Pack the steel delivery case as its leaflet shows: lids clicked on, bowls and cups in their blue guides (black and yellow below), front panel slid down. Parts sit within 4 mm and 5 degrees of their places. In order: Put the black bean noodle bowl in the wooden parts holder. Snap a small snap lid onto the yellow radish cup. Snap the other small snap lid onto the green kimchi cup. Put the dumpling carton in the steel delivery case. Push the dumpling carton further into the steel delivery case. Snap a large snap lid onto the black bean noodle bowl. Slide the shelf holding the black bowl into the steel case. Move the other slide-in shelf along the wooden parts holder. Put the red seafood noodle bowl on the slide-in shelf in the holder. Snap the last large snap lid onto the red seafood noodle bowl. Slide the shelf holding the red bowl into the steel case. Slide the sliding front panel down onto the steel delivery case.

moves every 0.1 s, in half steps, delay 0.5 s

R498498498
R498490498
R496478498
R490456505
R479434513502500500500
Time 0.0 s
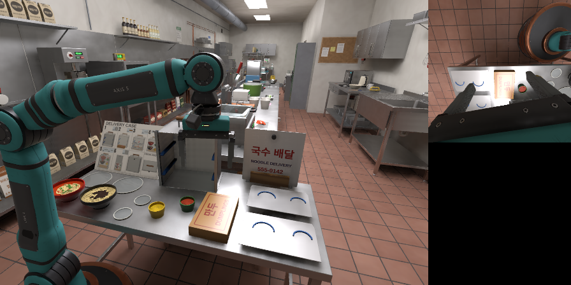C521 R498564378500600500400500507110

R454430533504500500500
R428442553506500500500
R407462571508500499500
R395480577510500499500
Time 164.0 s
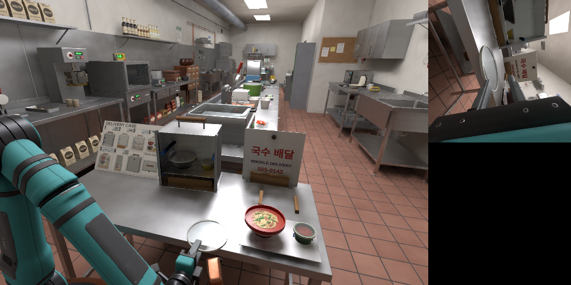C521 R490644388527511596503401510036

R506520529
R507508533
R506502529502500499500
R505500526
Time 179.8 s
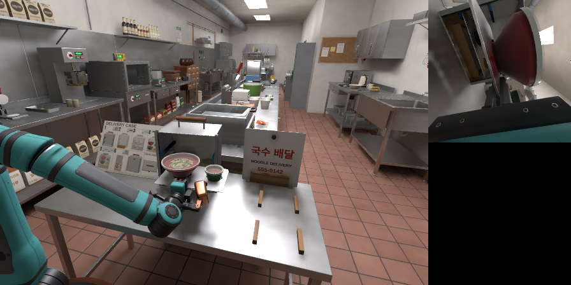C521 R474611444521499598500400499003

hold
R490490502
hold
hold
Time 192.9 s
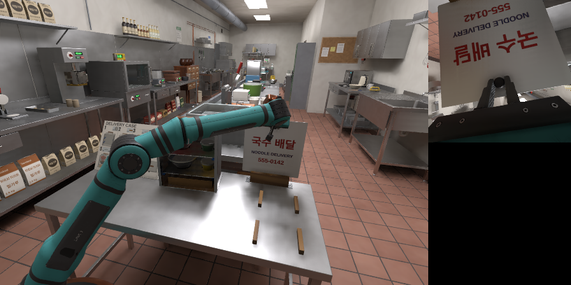C521 R577573502524551583404500528022

R438426413
R435424413
R433424412500500500500
R431422414
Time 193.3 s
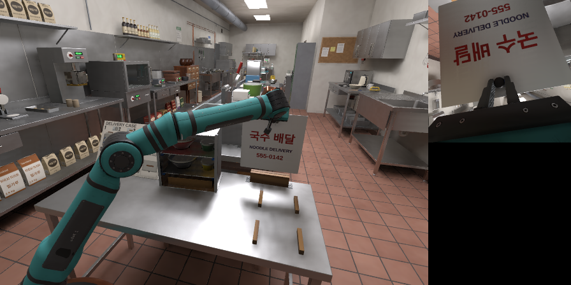C521 R572564495524550583404500528022

R428422418
R424420421500498500500
R421418427498498500500
R419418433
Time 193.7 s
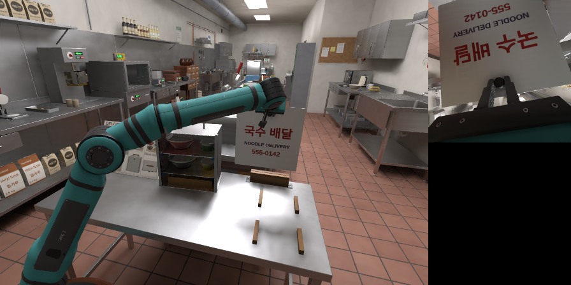C521 R562552480524551583404501527022

R414416444498498500500
R409416453
R402416473498498500500
R398418490498498500500
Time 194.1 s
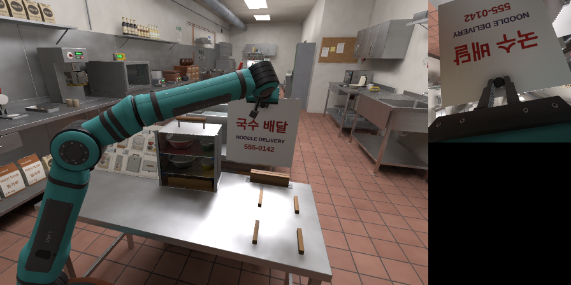C521 R550540466523551583404500527022

R396424514498498500500
R397430534498498500500
R397440552498496500500
R399448564498496500500
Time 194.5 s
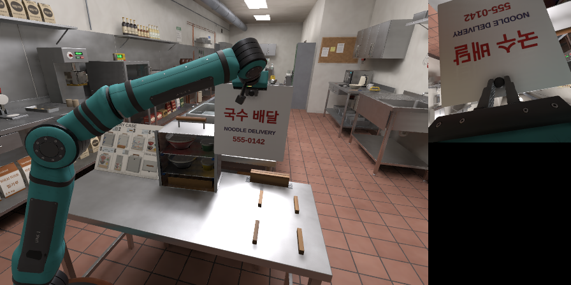C521 R534525456522553582403500526022

R402456572498496500500
R403464578
R402470582498496500500
R402474581498496500500
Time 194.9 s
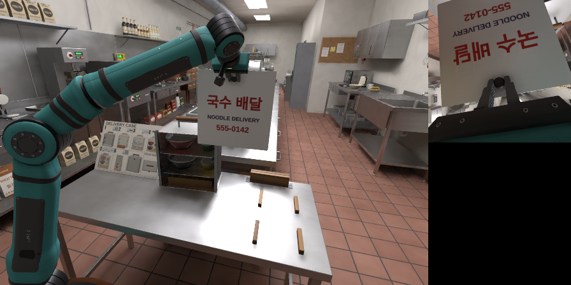C521 R519514458521554581403500525022

R402476579498496500500
R403480573498496502500
R408484563
R415488554498496500500
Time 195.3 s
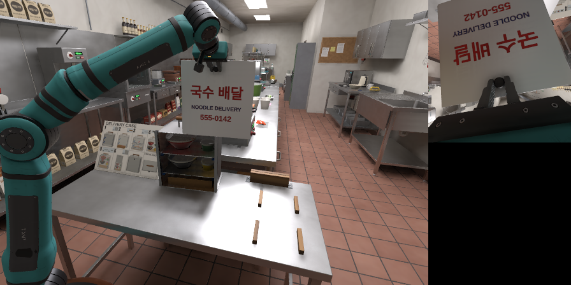C521 R503507470519556581403500523022

R427496539498496500500
R441502527
R461506514498498500500
R477508504
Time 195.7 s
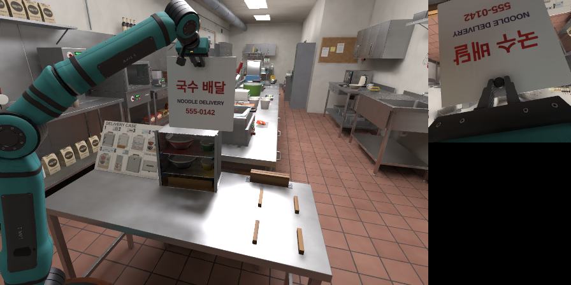C521 R484504486517558580402500521022

R490508500
hold
hold
hold
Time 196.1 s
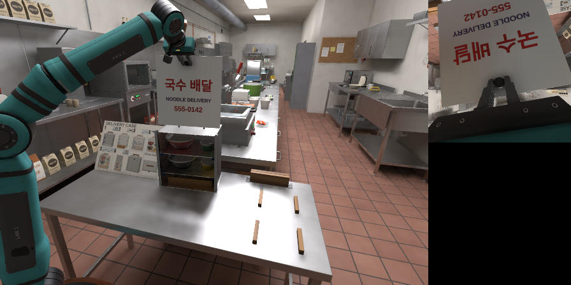C521 R474504492516559579402500519022

hold
R497500495
R497504495
R497512495
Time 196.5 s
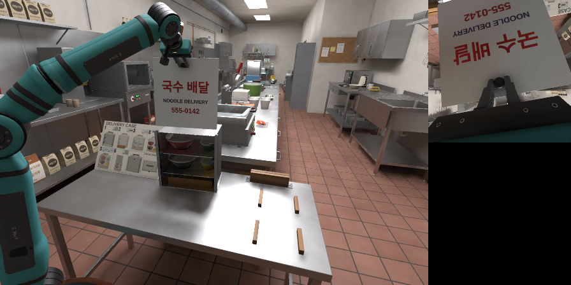C521 R471505493516560579402501519022

R496518497
R498520498
R498520498
R499520496
R497520495
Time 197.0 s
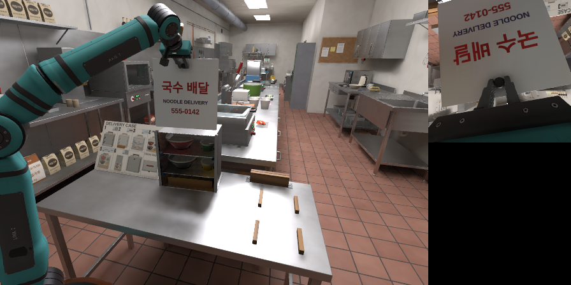C521 R471506493516560579402501519022

R496516497
R496510497
R496504497
hold
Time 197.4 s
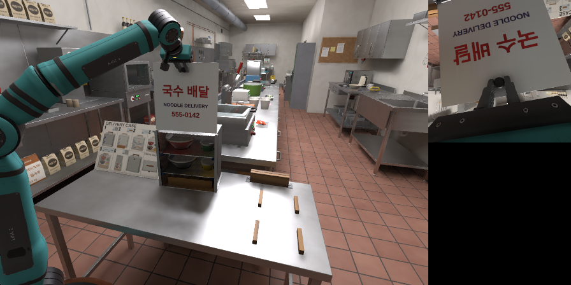C521 R471511493516560579402501519022

hold
hold
hold
hold
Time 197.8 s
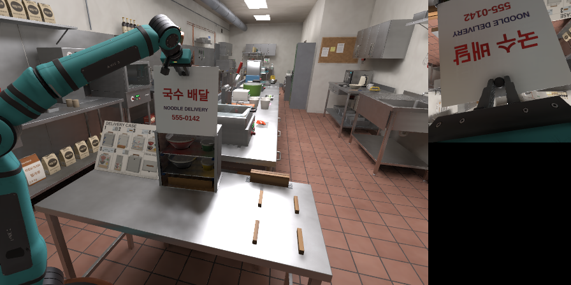C521 R471514493516560579402501519022

R495498491504500501500
R494500487506500499500
R493502479509500497500
R492506474511500498500
R493508472511500498500
R493510472511500498500
R493514474509500498500
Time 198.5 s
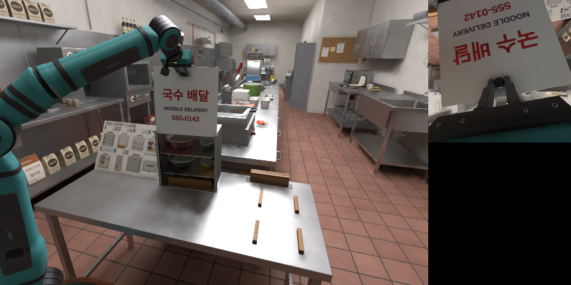C521 R471514493516560579402501519022

R495524481506500499500
R496534487
R495542493
R497556495
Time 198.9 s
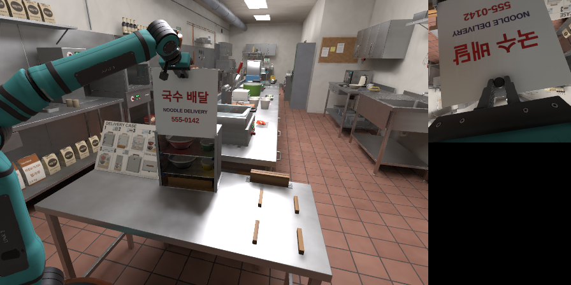C521 R471516490516555582402501519022

R497568495
R497584495
R494596497
R496606497
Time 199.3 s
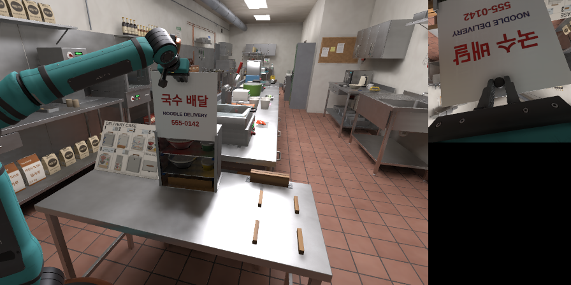C521 R470521487517551584402501519022

R496610497
R497610495
R497610495
R497610495
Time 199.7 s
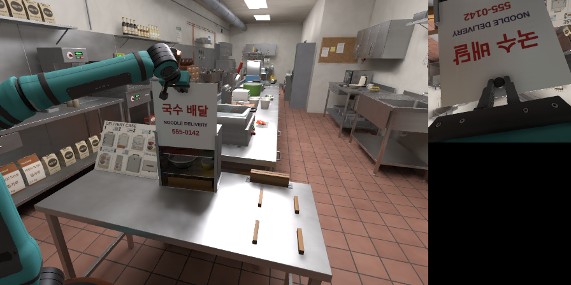C521 R470532486517551584402501519022

R496610497
R496604497
R496592497
R496576497
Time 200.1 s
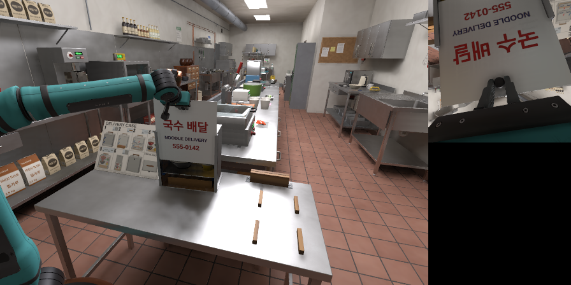C521 R470551487517551584402501519022

R496558497
R497544495
R497532495
R498524498
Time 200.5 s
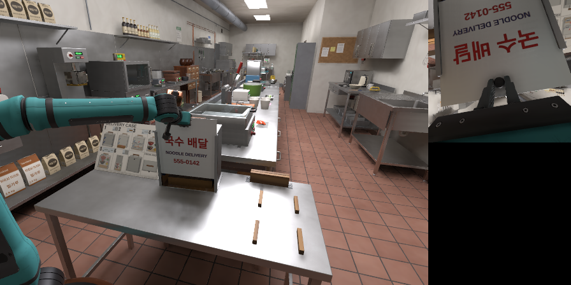C521 R470570487517551584402501519022

R498518498
hold
hold
hold
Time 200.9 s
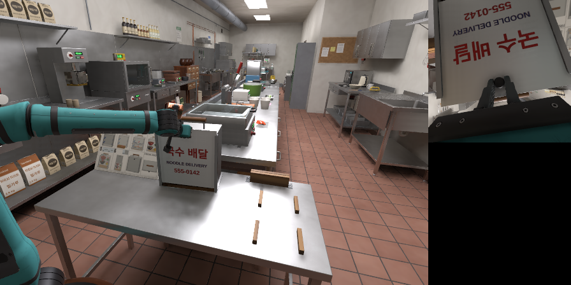C521 R470582486517551584402501519022

R498500500500500500528
hold
hold
hold
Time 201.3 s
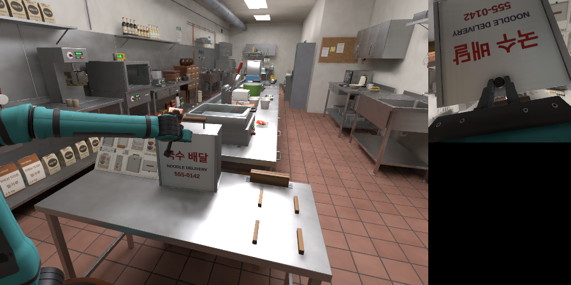C521 R470586486517551584402501519022

R496498497
hold
hold
hold
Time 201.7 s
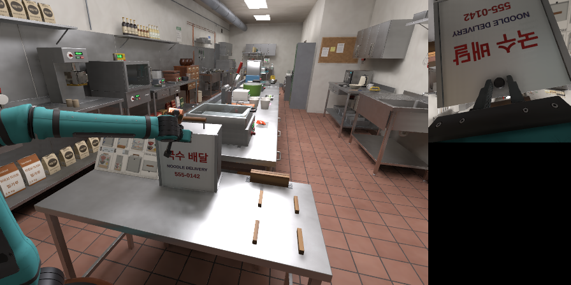C521 R470587486517551584402501519042

R496488489500500500520
R494478477
R489458453
R484442434
R483430421
R481428419
R486442434
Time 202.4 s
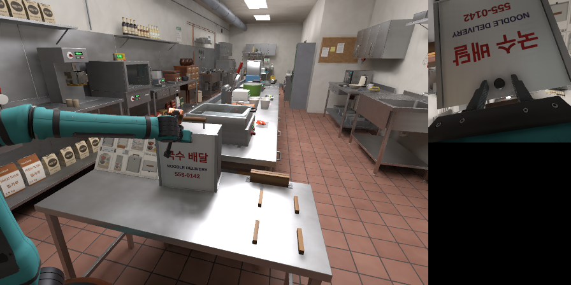C521 R470587486517551584402501519050

R489458453
R495478475
hold
R497494495
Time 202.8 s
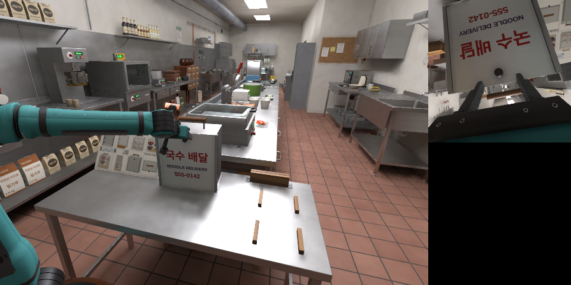C521 R468578477517551584402501519070

hold
hold
hold
hold
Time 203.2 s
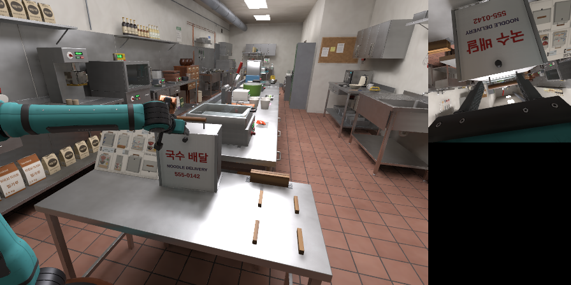C521 R466571468517551584402501519070

hold
hold
hold
hold
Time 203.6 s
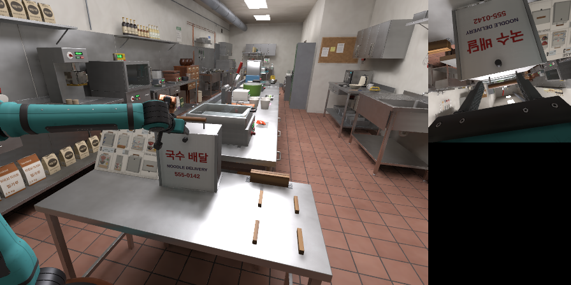C521 R466570467517551584402501519070

hold
hold
hold
hold
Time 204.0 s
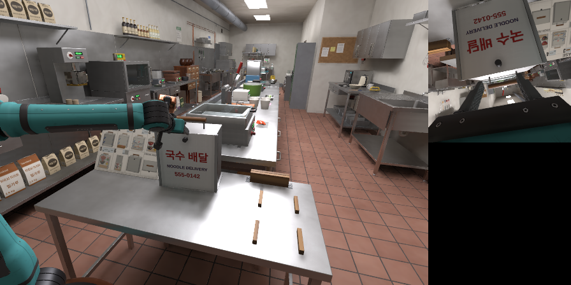C521 R466570467517551584402501519070

done
